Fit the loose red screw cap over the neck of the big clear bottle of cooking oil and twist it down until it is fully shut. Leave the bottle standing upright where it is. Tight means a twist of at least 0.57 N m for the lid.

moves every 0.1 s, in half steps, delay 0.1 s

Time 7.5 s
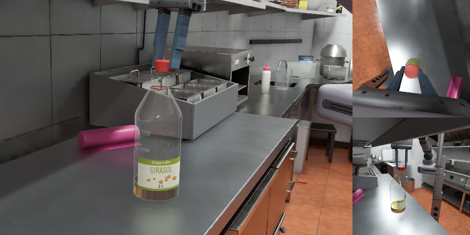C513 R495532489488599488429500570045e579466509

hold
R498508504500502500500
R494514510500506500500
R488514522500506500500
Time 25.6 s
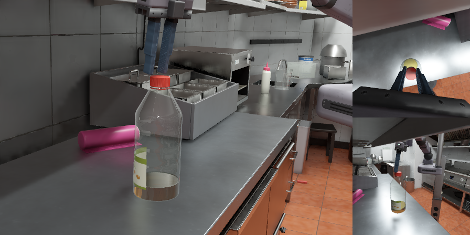C513 R490536496488599512567499574032e572478504

R498500494500420502500
R496500492500410500500
R498500490500406500500
R500500488500402500500
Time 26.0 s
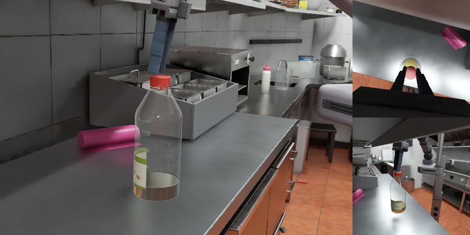C513 R490536495483598503519500598032e577469507

R502500490502402500500
R504502492502406500500
R504502492500414500500
R504500496500434500500
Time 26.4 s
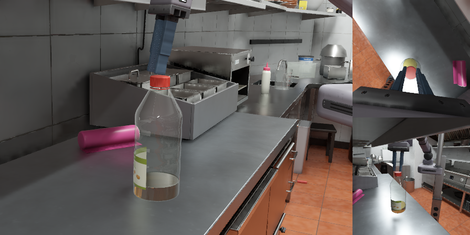C513 R490536493485599492449500586032e577470509

R504502498500458500500
R502506498500480500500
R500508498
R498514500
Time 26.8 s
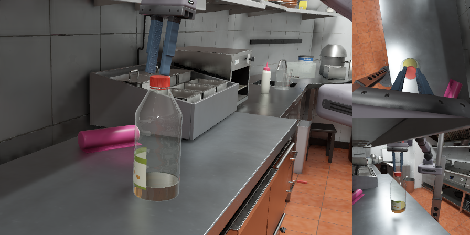C513 R491536492489598486423500563032e574472511

R500518500
R500522500502506498500
R498530502502512494500
R498536502500522494500
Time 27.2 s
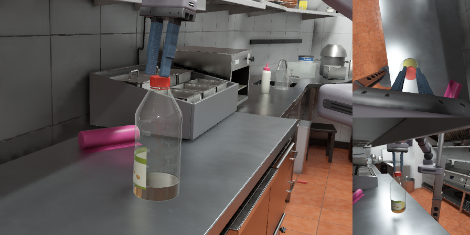C513 R491537492488598487423499564032e575472510

R496542502500530494500
R496546502502534494500
R496548502502534494500
R496550502502534494500
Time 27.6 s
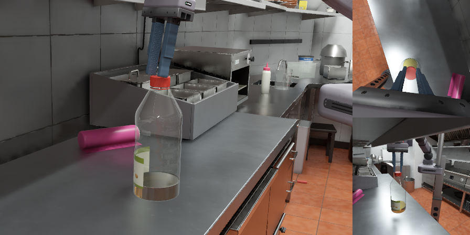C513 R491537492487599489436500577032e574472510

R496550504500536494500
R498550504500536494500
R498550504502536494500
R498550504502536494500
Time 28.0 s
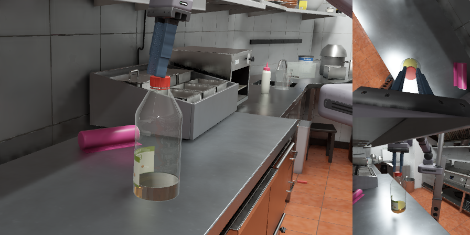C513 R490537493484598492456500590032e576471509

R498550504500536494500
R498550504500534494500
R498550504502534494500
R498550504502536494500
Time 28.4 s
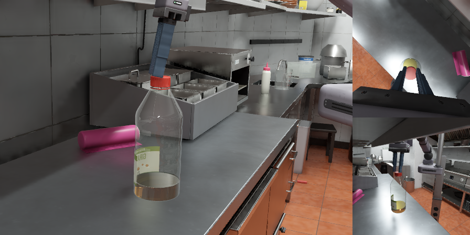C513 R490537494483599496477500597032e576470508

R498550504500536494500
R498550504500536494500
R498550504502536494500
R498550504502536494500
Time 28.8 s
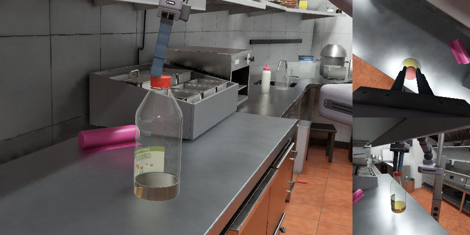C513 R490537494483599500500500600032e576470507

R500550504502536494500
R500550504502536494500
R498550504500536494500
R498550504500536494500
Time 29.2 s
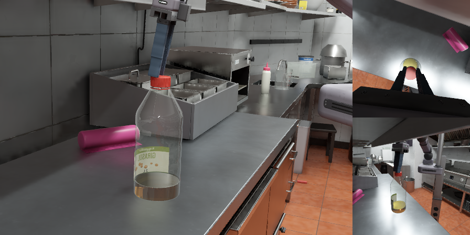C513 R490537495484599505523499597032e575472506

R498550504502538494500
R498550504502538496500
R498550504502536496500
R498550504502536494500
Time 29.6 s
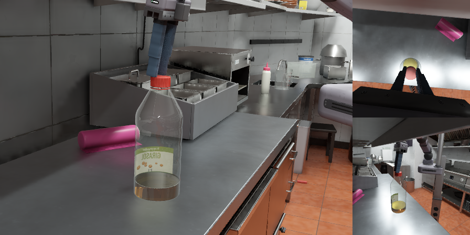C513 R490537495485599508546499589032e574474505

R500550504502536494500
R498550504502536496500
R498550504502536494500
R498550504502536494500
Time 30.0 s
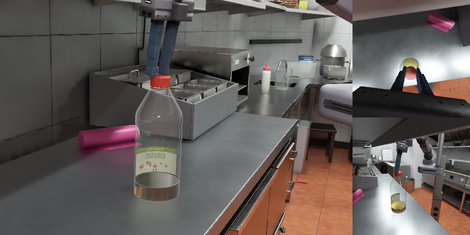C513 R491537496487598512565499576032e573477504

R498550502502534494500
R498550502502524496500
hold
hold
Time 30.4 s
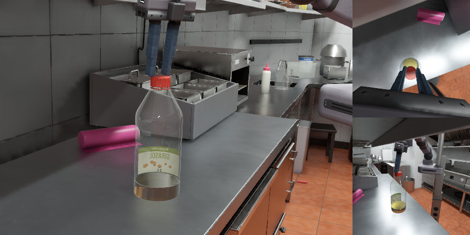C513 R491537496490599514579499562032e570481503

hold
R496540500
R498528502500504496500
R498516502500504500500
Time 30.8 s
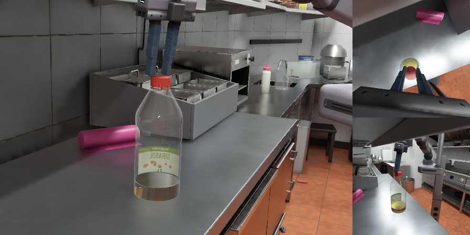C513 R491537497490598514579499561032e570482503

R500504502
R500496500500504502500
R502488500500504504500
R508482498500504508500
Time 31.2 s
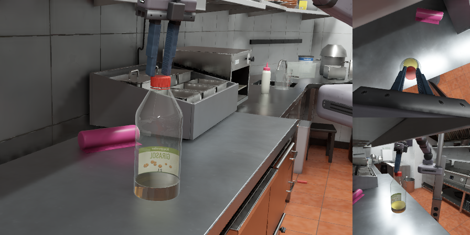C513 R491537497490598514580500560032e572478503

R514480496498502514500
R518478496496500518523
R524478498496498522500
R530480496496498524500
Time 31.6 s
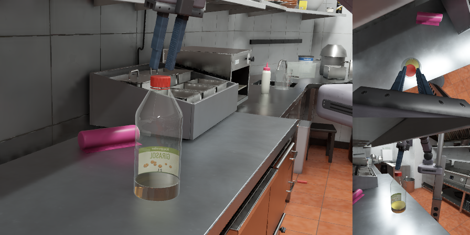C513 R494533496481597513580508559040e582464505

R536480494496498526525
R542478492496498532500
R546478492494496534500
R544480494494496530500
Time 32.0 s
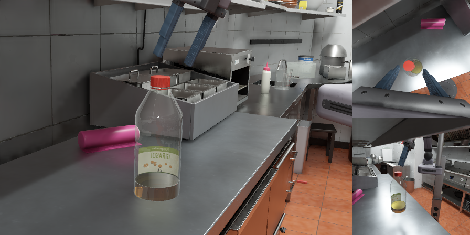C513 R501527495460591510575527560080e602448508

R536486494494498522500
R522492496496498514500
R512498496498498508500
R506500498
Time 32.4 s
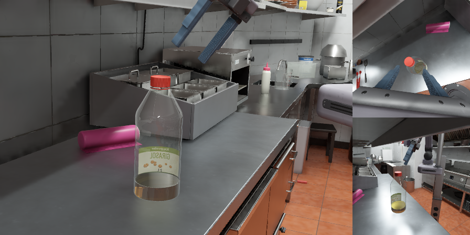C513 R509523493443582505567543560080e619442512

hold
hold
hold
hold
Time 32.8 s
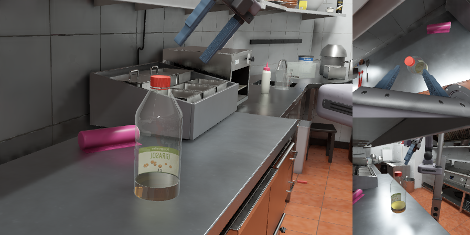C513 R510523493442581504566544560080e620441512

hold
hold
hold
hold
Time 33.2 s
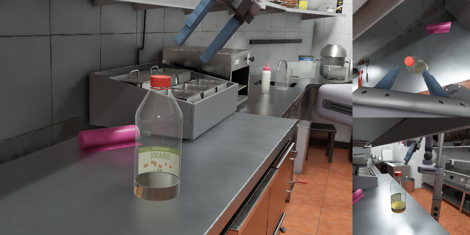C513 R510523493442582504567544560080e620441512

hold
hold
hold
hold
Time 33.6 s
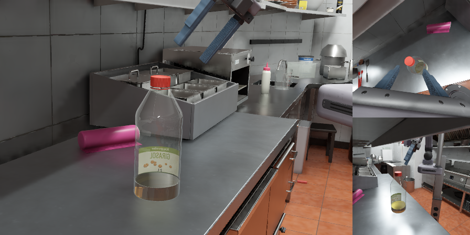C513 R510523493442582504567544560080e620441512

done
